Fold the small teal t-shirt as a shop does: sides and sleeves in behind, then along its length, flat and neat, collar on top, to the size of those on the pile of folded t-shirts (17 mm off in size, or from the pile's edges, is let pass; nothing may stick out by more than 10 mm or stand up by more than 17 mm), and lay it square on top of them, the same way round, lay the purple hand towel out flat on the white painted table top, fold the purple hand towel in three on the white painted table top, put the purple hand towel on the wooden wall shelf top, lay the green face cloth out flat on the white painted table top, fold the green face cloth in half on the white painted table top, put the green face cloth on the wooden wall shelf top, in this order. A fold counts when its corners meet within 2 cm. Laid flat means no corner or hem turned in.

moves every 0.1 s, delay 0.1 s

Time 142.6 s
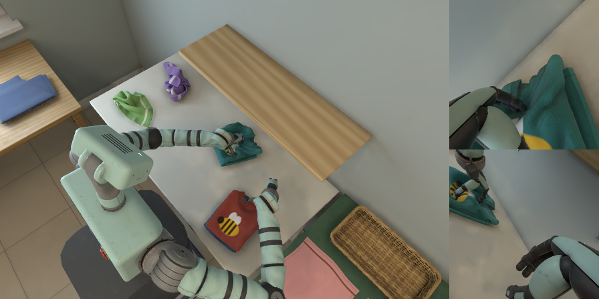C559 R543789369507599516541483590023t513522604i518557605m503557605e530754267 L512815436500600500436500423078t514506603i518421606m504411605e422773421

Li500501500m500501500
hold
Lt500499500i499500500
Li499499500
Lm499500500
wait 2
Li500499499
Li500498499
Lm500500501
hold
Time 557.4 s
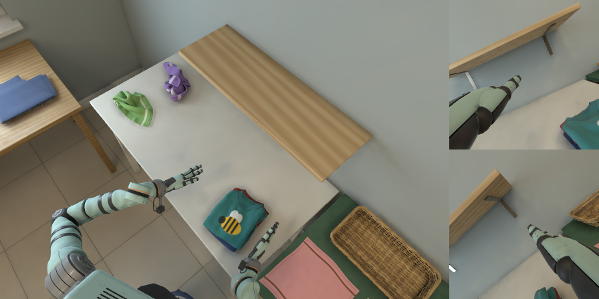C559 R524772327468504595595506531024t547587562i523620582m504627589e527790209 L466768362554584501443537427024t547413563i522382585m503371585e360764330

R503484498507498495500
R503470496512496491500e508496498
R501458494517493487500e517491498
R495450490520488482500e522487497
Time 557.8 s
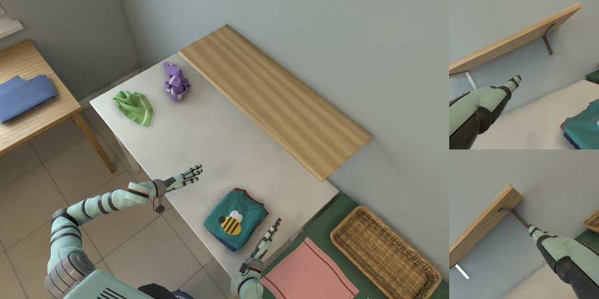C559 R524759326462493592592488537024t547587562i523620582m504627589e531787208 L466768362554584501443537427024t547413563i522382585m503371585e360764330

R485448486520482477500e525483496
R475455482516476472500e528479495
R469469478508472467500e529476494
R470489477498473464500e528473493
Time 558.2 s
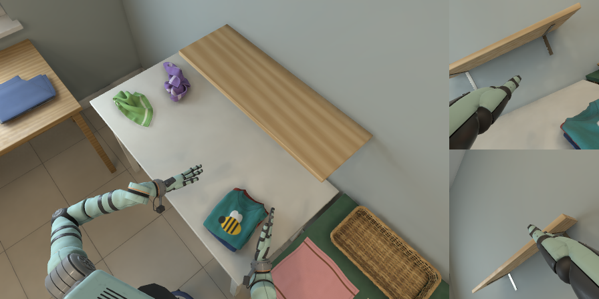C559 R514741318431497572562445557024t547587562i523620581m504627589e544778206 L466768362554584501443537427024t547413563i522382585m503371585e360764330

R478509478488477462500e527471493
R495526482478485460500e525470493
R516533484472495460500e524467493
R538532486471506463500e522465492
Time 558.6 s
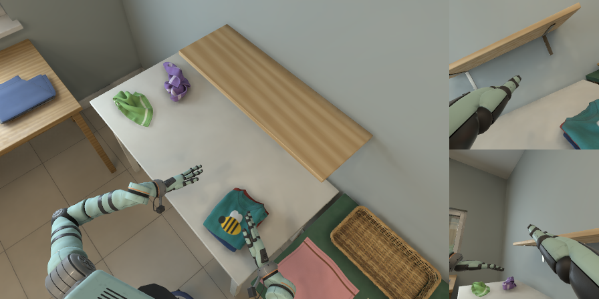C559 R511753310432557547511445583024t547587562i523620581m504627589e556764202 L466768362554584501443537427024t547413563i522382585m503371585e360764330

R553523487475515466500e519466492
R559511488480521470500e515469493
R558501488485523475500e512474495
R549494489490520480500e508480496
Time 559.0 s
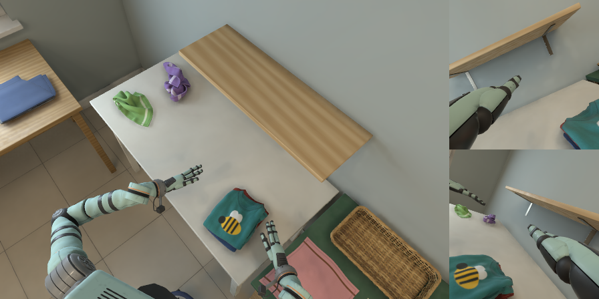C559 R538761304477591536518468593024t547587562i523620581m504627589e562751199 L466768362554584501443537427024t547413563i522382585m503371585e360764330

R535492491495515486500
R518493494498509492500
R506497497
hold
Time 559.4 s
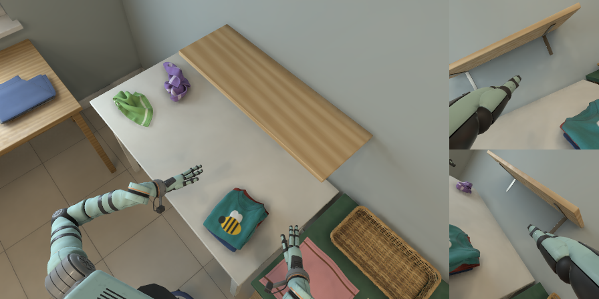C559 R548759302495594534528469591024t547587562i523620581m504627589e564747197 L466768362554584501443537427024t547413563i522382585m503371585e360764330

R499499500500500499500
hold
hold
Lt509507504i500501501m500503503
Lt519529518i498512511m500512511
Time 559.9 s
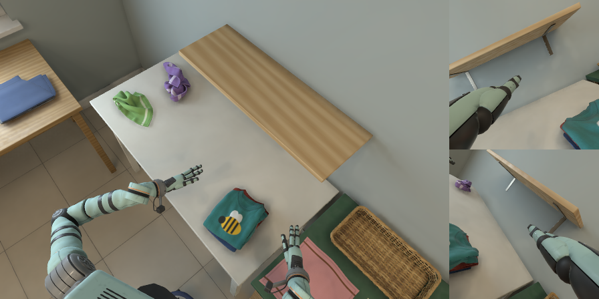C559 R548759302496594534527469591024t547587562i523620581m504627589e564747198 L466768362554584501443537427024t547413563i522382585m503371585e360764330

Lt511555533i496522516m500523515
Lt481574538i496523515m500528515
Lt454571526m500524509
Lt457548511i499508504m500515505
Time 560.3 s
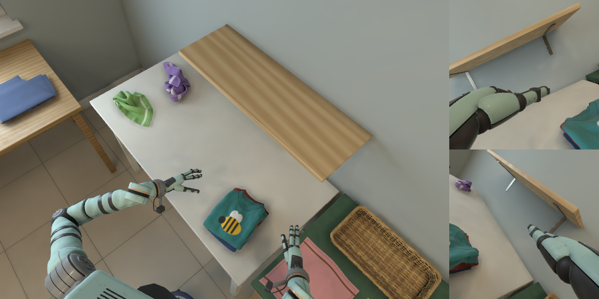C559 R548759302496594534527469591024t547587562i523620581m504627589e564747198 L466768362554584501443537427059t553473600i518406602m504397602e360764330

Lt472522501m500510502
Lt488512497
Lt493506498
Rt510492504i499495505m500501499
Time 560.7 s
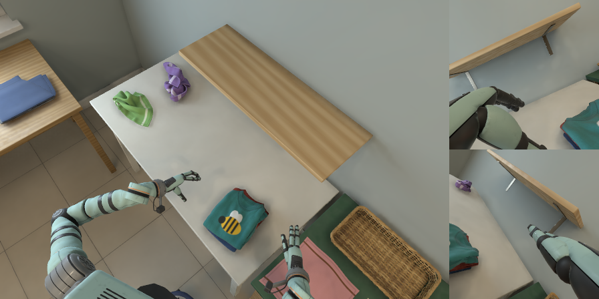C559 R548759302496594534527469591024t547587562i523620581m504627589e564747198 L466768362554584501443537427081t516508604i518413605m504410605e360764330

Rt519471519i497486514m500491508
Rt511446533i496478518m500478514
Rt481426539i496478516m500467515
Rt454429527
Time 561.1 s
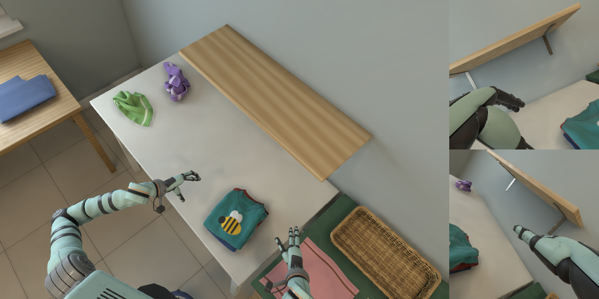C559 R548759302496594534527469591043t564553585i520604597m504612600e564747198 L466768362554584501443537427081t513510603i518413605m504410605e360764330

Rt457451511i499489505
Rm500493501
Rt490487497
Rt492494498
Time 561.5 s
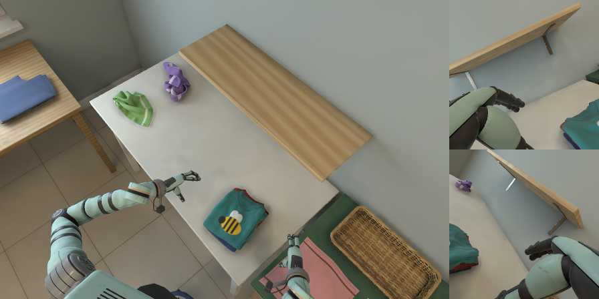C559 R548759302496594534527469591081t519494605i518590604m504591605e564747198 L466768362554584501443537427081t513510603i518413605m504410605e360764330

hold
hold
hold
B501504499
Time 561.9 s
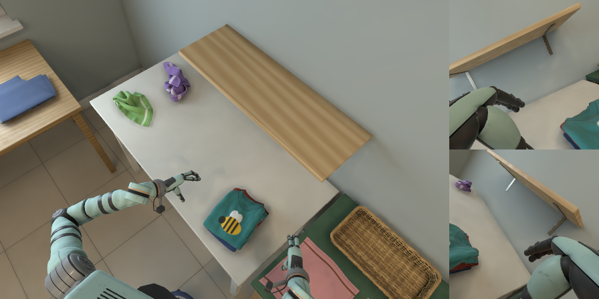C559 R548759302496594534527469591081t513489603i518590604m504589606e564747198 L466768362554584501443537427081t513510603i518413605m504410605e360764330

B504511497
B506519495
R497498503499500500500 B508525494
B511532493
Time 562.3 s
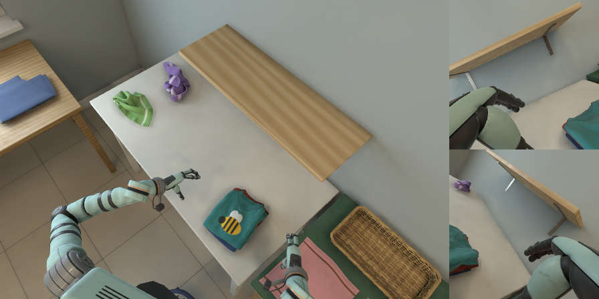C559 R546759305496594534528469591081t513489603i518590604m504589606e559747203 L465768366554584500442537428081t513510603i518413605m504410605e357764337

B513539491
R498499500 B515544489
B517549488
B518554487
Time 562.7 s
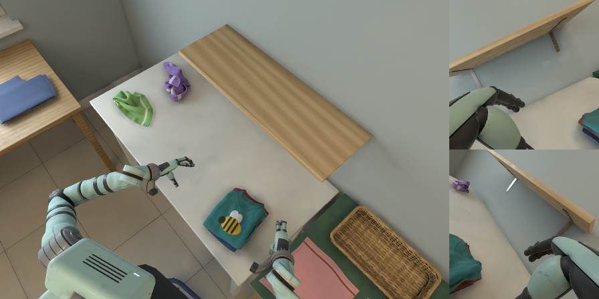C559 R537759318497594533531469590081t513489603i518590604m504589606e546747216 L458768381554584499440537429081t513510603i518413605m504410605e349764356

B520558486
B521561485
B522564484
B522566484
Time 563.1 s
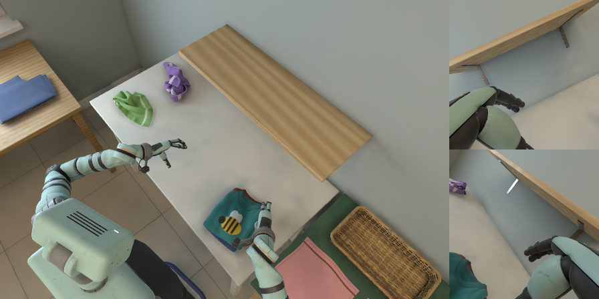C559 R525759336498594533535469588081t513489603i518590604m504589606e530747234 L449768403554584496437537432081t513510603i518413605m504410605e339764384

B523567484
B523566484
B523566484
B522564484
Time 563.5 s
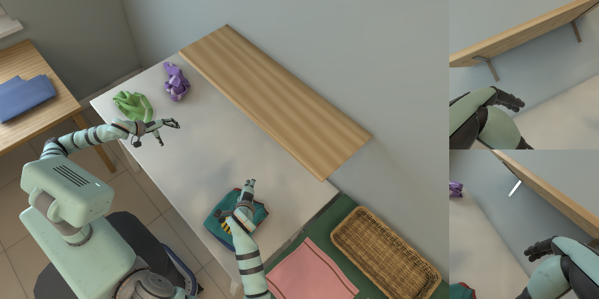C559 R513759358500594533539469587081t513489603i518590604m504589606e512747255 L440768429554584493434537435081t513510603i518413605m504410605e329764414

B521562484
B520559486
B519555487
B517550488
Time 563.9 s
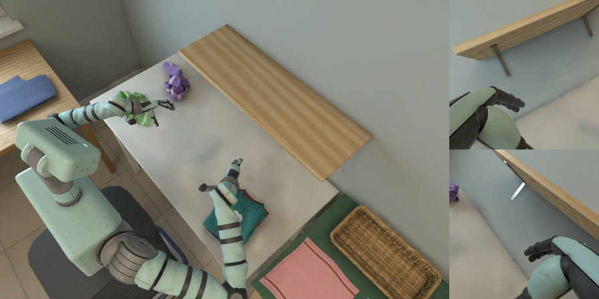C559 R503759378502594533543469585081t513489603i518590604m504589606e498747275 L433768452553584491431537438081t513510603i518413605m504410605e322764442

B515545489
B513539490
B511533492
B509527494
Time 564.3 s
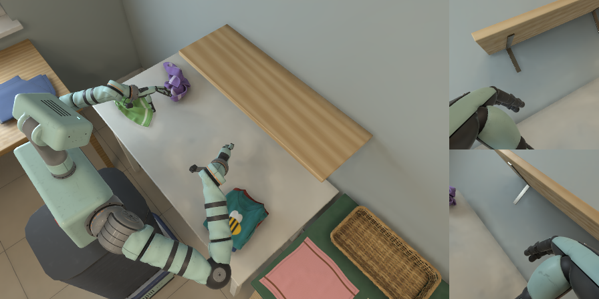C559 R496759392503594533546469583081t513489603i518590604m504589606e488747288 L429768469553584489429537441081t513510603i518413605m504410605e318764461

B506520495
B504512496
B502505499
hold
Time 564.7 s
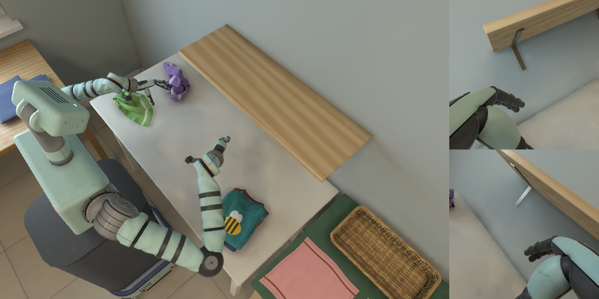C559 R493759398503594533547469583081t513489603i518590604m504589606e485747293 L427768475553584488428537442081t513510603i518413605m504410605e317764467

hold
hold
hold
hold
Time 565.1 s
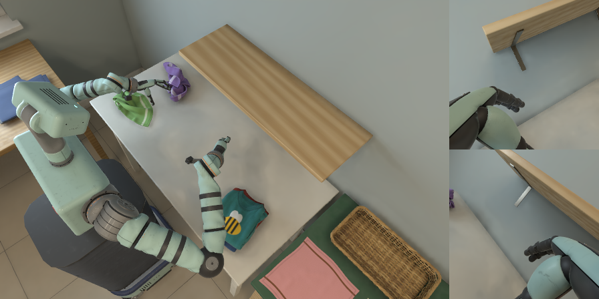C559 R494759398503594533547469583081t513489603i518590604m504589606e485747293 L427768475553584489428537442081t513510603i518413605m504410605e317764467

B501506503
B504517509
B506529516
B508539522
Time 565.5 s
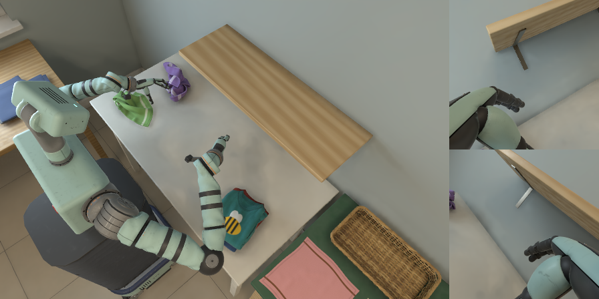C559 R491759403502594534546469583081t513489603i518590604m504589606e484747303 L423767479553584490429537440081t513510603i518413605m504410605e310764472

B509549526
B510556530
B511560532
B512561533
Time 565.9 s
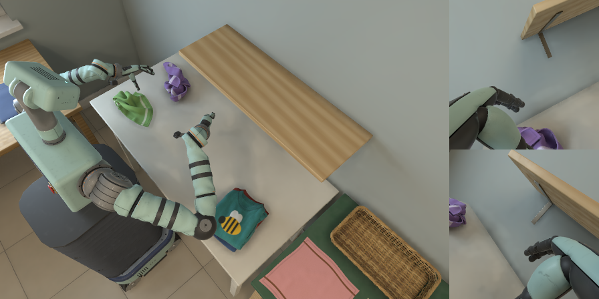C559 R474759434499594533538469587081t513489603i518590604m504589606e475747334 L400768504554584494434537434081t513510603i518413605m504410605e287764487

B511559532
B510554530
B509547526
B508538521
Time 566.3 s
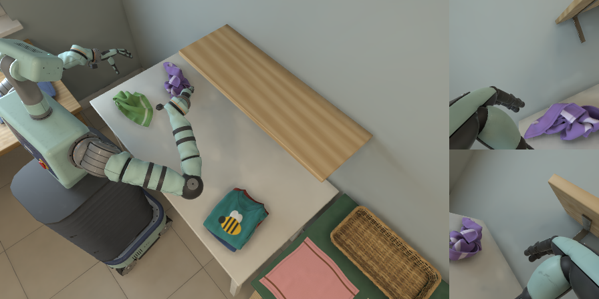C559 R452759467497594533530470590081t513489603i518590604m504589606e464747364 L372768529554584499441537428081t513510603i518413605m504410605e263764500

B505527515
B503515508
hold
hold
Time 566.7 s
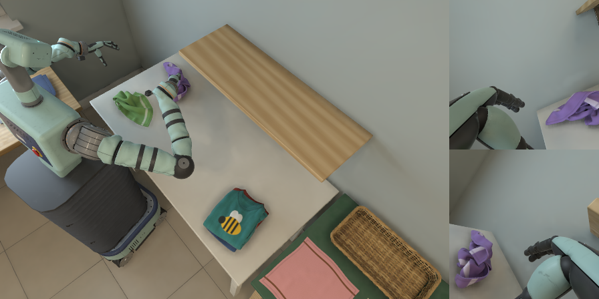C559 R443759478495594533526470592081t513489603i518590604m504589606e460747373 L360768538554584501444537426081t513510603i518413605m504410605e256764504

hold
hold
hold
hold
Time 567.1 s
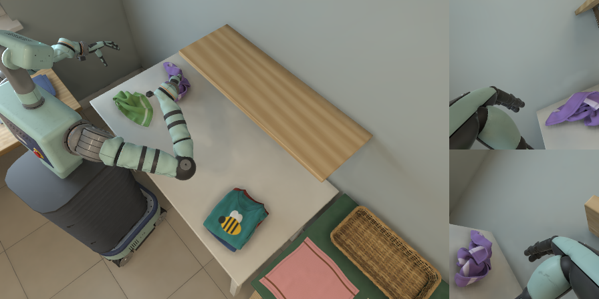C559 R444759477495594533527469591081t513489603i518590604m504589606e460747374 L361768537554584501444537426081t513510603i518413605m504410605e255764504

hold
hold
R497505503499499498500t500503501i500493502m499497500
R492512509497498495500t500508501i500487501m499492499
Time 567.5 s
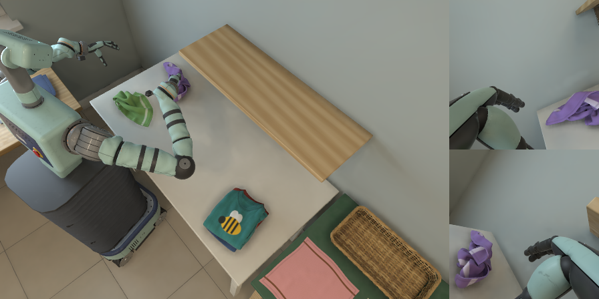C559 R444760478495594533526469592081t513489603i518589604m504589606e460748375 L361768537554584501444537426081t513510603i518413605m504410605e256764504

R488519514494497492500t500511501i500485501m500489500
R486525519493497490500t500512501i500489500m500488500
R484529522492496488500t500512500i500489500m500488500
R484530522492496488500t500511500i500488500m500488500
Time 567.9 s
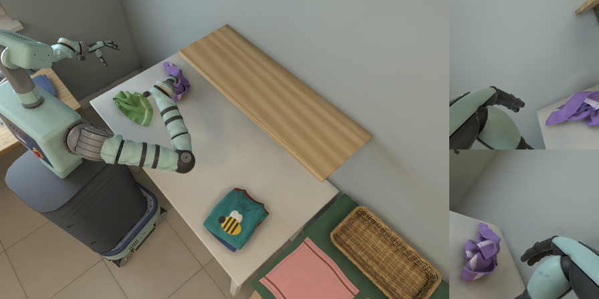C559 R439770485506597524518475595061t513501605i518573605m503577605e458753388 L361768537554584501444537426081t513510603i518413605m504410605e256764504

R484529522492496488500t500511500i500489500m500488500
R484529523492496488500t500511500i500493500m500488500
R485530524493496489500t500510500i500494500m500493500
R486530524493496489500t500508500m500495500
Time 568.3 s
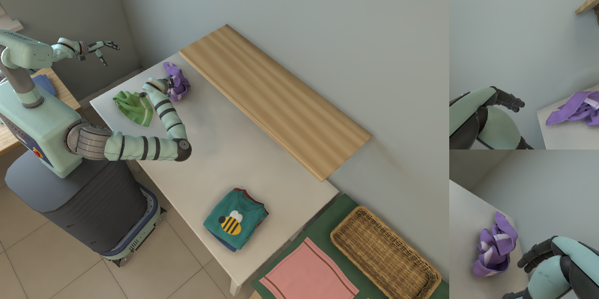C559 R433784495523596513509485599034t513515605i518561606m503562605e452759403 L361768537554584501444537426081t513510603i518413605m504410605e256764504

R487528524494496489500t500504500m500497500
R488526522494497490500t500501499i500497499
R491521517495497493500t501507498i500495499m500496499
R494514512497498495500t500501500i500501500m500499500
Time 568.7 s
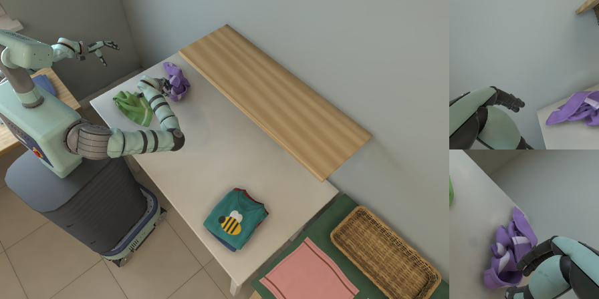C559 R427797506537593504502495600025t513520604i518557605m503558605e444762415 L361768537554584501444537426081t513510603i518413605m504410605e256764504

R497506506499499497500i500502500
hold
Ri500501500
hold
